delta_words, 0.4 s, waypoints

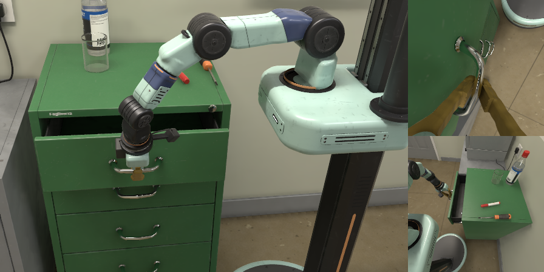R -126 640 850, -6 93 37, 16 38 -91, 3. Camera 702, 3 53 85, 100 -5 0

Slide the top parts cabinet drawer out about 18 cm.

R right 11 near 68 tipaway 0 close 3
